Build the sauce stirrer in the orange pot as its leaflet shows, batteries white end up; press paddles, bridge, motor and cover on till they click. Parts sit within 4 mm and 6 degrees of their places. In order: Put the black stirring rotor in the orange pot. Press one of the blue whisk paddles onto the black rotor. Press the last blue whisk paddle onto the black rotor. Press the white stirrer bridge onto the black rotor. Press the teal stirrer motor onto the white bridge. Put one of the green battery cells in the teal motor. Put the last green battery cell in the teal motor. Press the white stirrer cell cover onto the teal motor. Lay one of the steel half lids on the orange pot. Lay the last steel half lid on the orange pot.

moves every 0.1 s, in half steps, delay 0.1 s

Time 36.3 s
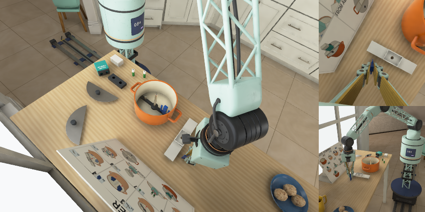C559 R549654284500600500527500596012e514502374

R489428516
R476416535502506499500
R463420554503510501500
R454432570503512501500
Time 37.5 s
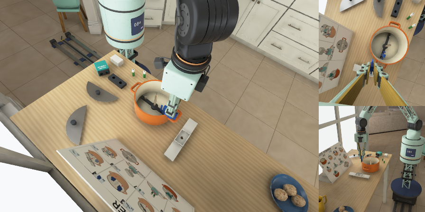C559 R522620324501600498548502588012e494450406

R440490591505514503500
R438496592505514503500
R437502590505512503500
R443518582505510503500
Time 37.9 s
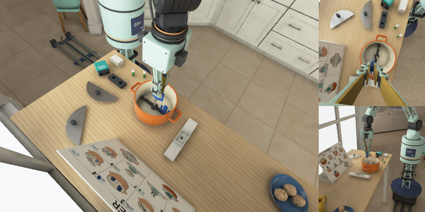C559 R511618340501600497556502583012e489442414

R454536570505508503500
R471560545505506503500
R484578522
R496580506
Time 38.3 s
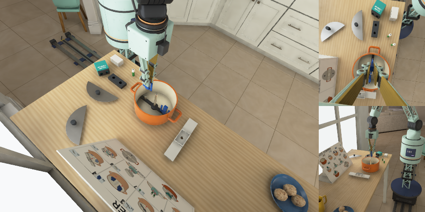C559 R501625355501600499561501579012e485440415

R499566503
R501542502
R500524500
R500512500
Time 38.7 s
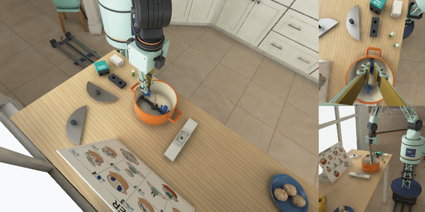C559 R500639356500600500561500579012e487448405

hold
hold
hold
hold
R504504499506500506500
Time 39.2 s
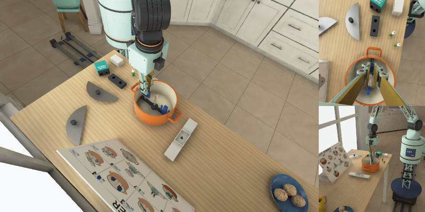C559 R500641356500600500561500579012e487449404

R508508498511500513500
R510512492514500517500
R508510493512500517500
R506508494509500514500
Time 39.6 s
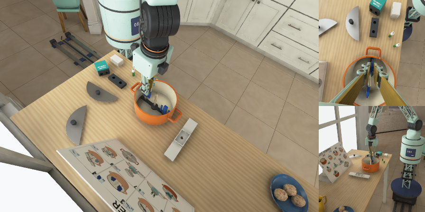C559 R501642355493600506561499579012e492453402

R503508497505500509500
R499508498501500504500
hold
R499500503
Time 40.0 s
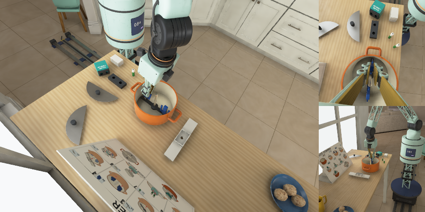C559 R502644354486598511561500579012e496457399

R499500503497500499500
R496500506494500494500
R494500506489500487500
R492500507488500483500
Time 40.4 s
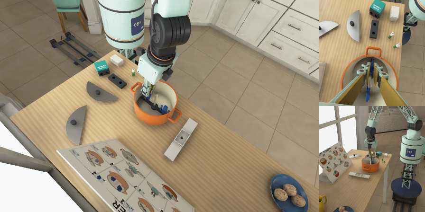C559 R502644355488599509561501579012e495456400

R491502505488500483500
R493504504491500486500
R496506501
R498508501499500496500
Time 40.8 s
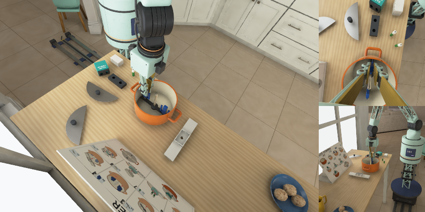C559 R500645356499600500561501579012e488452402

R500510500
R500504500500500500500
R502502499
hold
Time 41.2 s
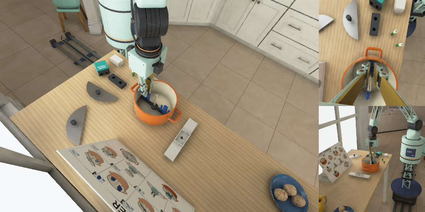C559 R500646356500600500561500579012e488453401

hold
R500508500
R500514500
R500518500
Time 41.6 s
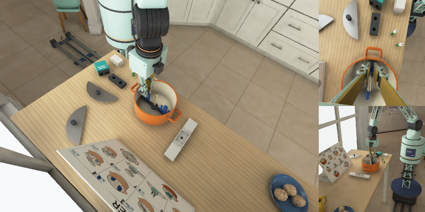C559 R500647356500600500561500579012e489454400

R500516500
R500516500
R500516500
R500516500
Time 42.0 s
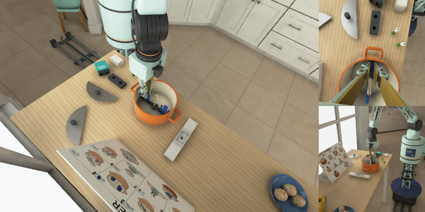C559 R500650356500600500561500579012e489456398

R500520500
R500524500
hold
hold
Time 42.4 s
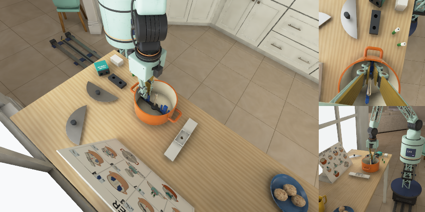C559 R500650356500600500561500579012e489456398

R500516500
R500508500
R500504500
R500502500500500500514
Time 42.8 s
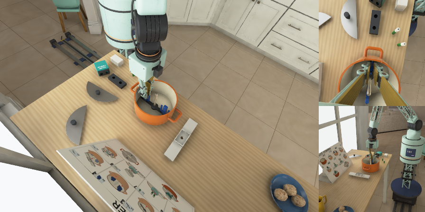C559 R500650356500600500561500579012e489456398

hold
hold
R500500500
hold
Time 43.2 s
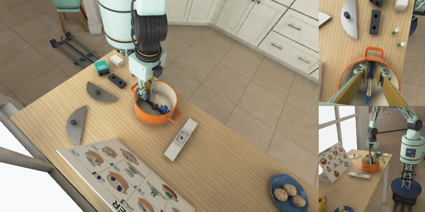C559 R500651356500600500561500579026e489456398

hold
hold
R500488500
R500472500
R500446500
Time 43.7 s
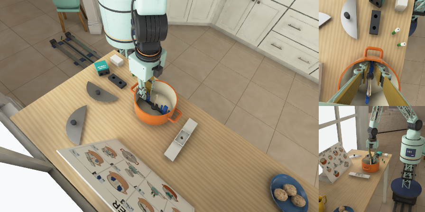C559 R500650356500600500561500579026e489455399

R501428497502502499540
R508422487504508501540
R516430472507516502540
R527450449513530502540
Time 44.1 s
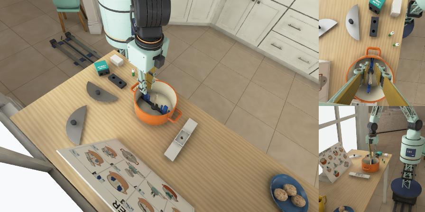C559 R501636355500600500563500578027e487447407

R534468432518544503539
R541488421520552504500
R543500420520556504500
R543504420520556502500
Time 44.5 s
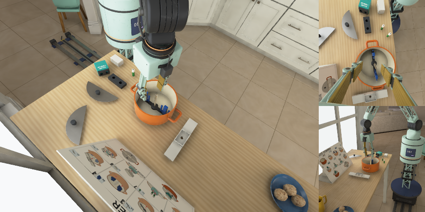C559 R508628342500599511583494556078e489451403

R543510420519556500500
R545512420519556500500
R546514422519556500500
R546516422519558500500
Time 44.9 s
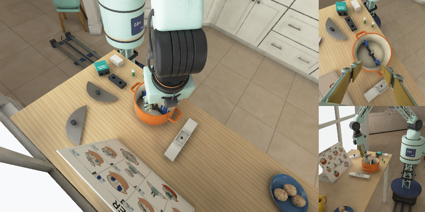C559 R517628326504597525598491517078e491467389

R545518424516558499500
R546522424516558499500
R547528426516556499500
R547538432516552499500
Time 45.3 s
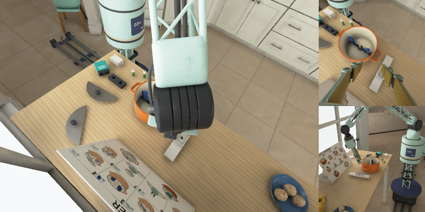C559 R527631310514593535597495475078e492486375

R547544445514546498500
R542552467510534497500
R534556489503522497500
R522546503
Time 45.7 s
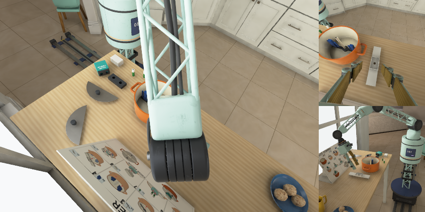C559 R536639299524588540584501446078e493506366

R511528507497506497500
R504512505
R500506500
hold
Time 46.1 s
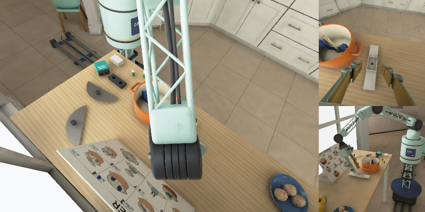C559 R539646300527588538581500442078e493509365

R500502500500500500500
hold
hold
hold
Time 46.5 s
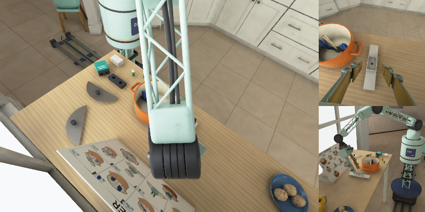C559 R539646300527588538581500442078e493509365

R503508503
R507518508
R514534517
R517546520
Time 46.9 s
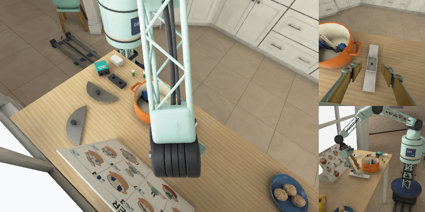C559 R541650302527588538581500442078e495510365

R515546520
R511538515
R508524512499500498500
R504516507
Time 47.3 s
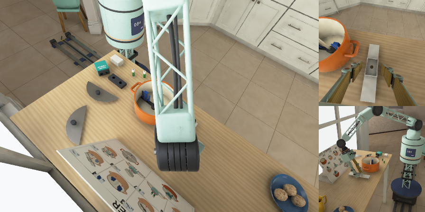C559 R544658305528588539581500442078e497513364

R501506502
hold
hold
R500500500500500500460
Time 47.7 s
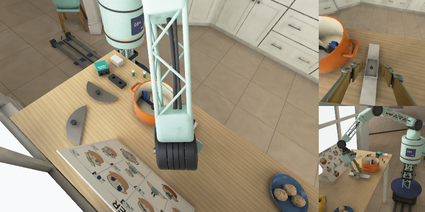C559 R544659305528588538581500442078e497513364

R500500500500500500460
R500500500500500500460
R501500502500500500460
R500500500500500500460
